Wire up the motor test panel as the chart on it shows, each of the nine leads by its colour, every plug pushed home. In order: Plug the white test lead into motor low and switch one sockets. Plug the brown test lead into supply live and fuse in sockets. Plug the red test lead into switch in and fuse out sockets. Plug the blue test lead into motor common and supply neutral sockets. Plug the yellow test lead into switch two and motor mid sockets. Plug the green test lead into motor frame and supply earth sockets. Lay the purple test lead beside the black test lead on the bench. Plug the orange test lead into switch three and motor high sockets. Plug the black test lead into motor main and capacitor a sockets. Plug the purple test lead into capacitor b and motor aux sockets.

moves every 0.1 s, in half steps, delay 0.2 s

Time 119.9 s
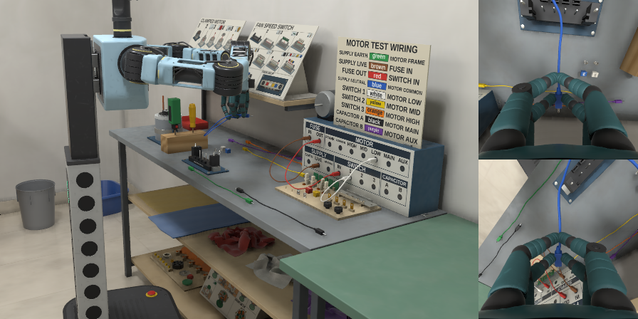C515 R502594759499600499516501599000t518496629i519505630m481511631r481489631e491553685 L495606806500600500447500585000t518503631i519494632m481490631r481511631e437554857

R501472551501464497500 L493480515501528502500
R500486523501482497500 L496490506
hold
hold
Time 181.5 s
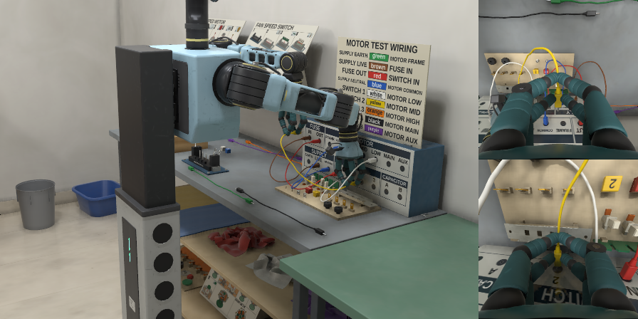C515 R591639692508599488448514584000t518496630i519505630m481510631r481488631e562567628 L543600708500600500450500587000t518504631i519494632m481490630r481511630e483542755

hold
R507500502
R513500506
R519500510
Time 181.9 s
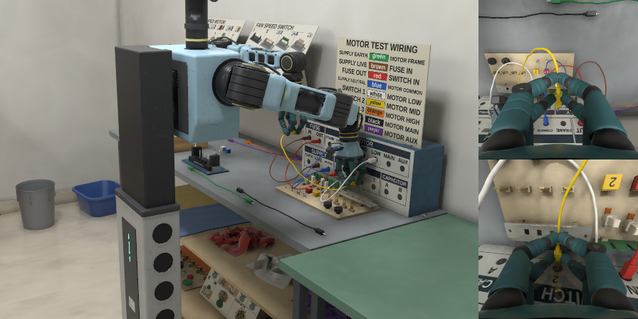C515 R591639693508599488448514584000t518496630i519505630m481510631r481488631e562567629 L543600708500600500450500587000t518504631i519494632m481490630r481511630e483542755

R519498510
R518498508
hold
hold
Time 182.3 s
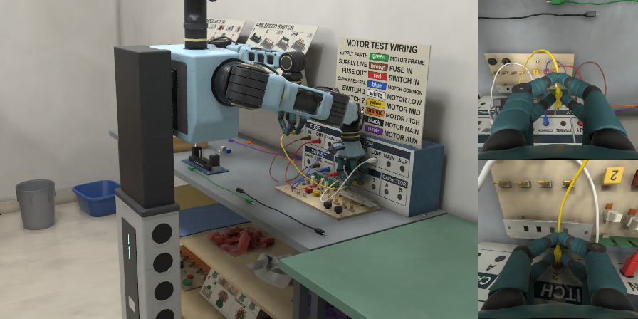C515 R593639694508599488448514584000t518496630i519505630m481510631r481488631e560567631 L543600707500600500450500587000t518504631i519494632m481490630r481511630e483542755

hold
hold
R504498501t500523485i500466474m500463474
R499498498t500515490i500475483m500472482r500530482
Rt500499498i500495496m500491495r500511495
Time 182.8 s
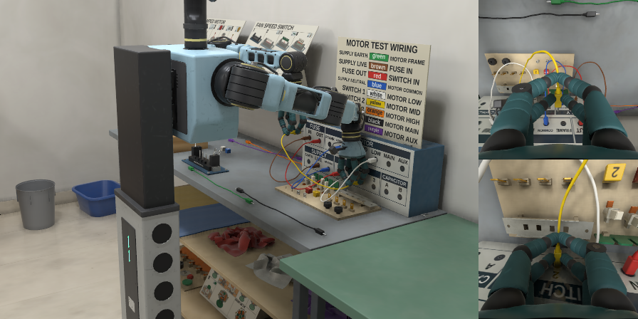C515 R593639694508599488448514584000t518496630i519505630m481510631r481488631e559567633 L543600708500600500450500587000t518504631i519494632m481490630r481511630e483542755

R499496498t500488501i500510501m500506500r500496500
R492488496t500486502i500514501m500508500r500494500
R482478492t500490502i500515502m500509501r500493500e517484481
R468462482i500508501m500505501
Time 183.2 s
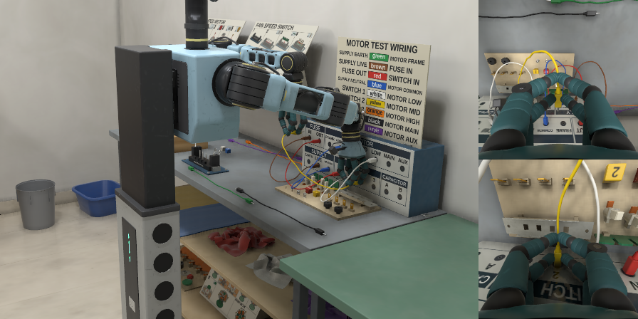C515 R593639694508599488448514584000t518492629i519506629m481511630r481487631e560566631 L544600708500600500450500587000t518504631i519494632m481490630r481511630e483542755

R459446468i500502500r500498500 L502500495497500499500
R459430447503500503500i500499500r500501500 L521504486494500496500
R468420422504500505500m500499500r500501500 L544510475487500492500
R483414395506502506500 L579518459478500487500
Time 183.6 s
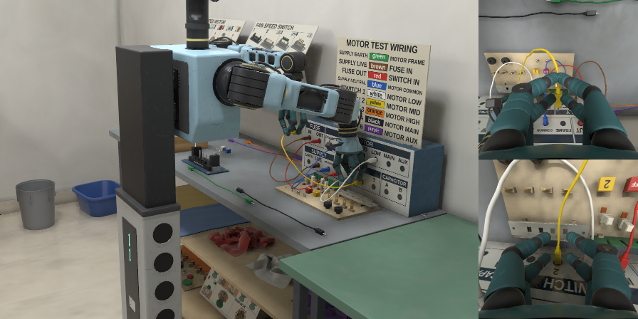C515 R590634692509599489448514584021t518482631i519519631m481519631r481481631e565563626 L544600708500600500450500587000t518504631i519494632m481490630r481511630e483542755

R495410374507502508500 L606524445468500482500
R504408363508502510500 L626530435462498478500
R506408358508502510500 L633534433461498474500e554548449
R506410364508502510500 L628536441466498476500
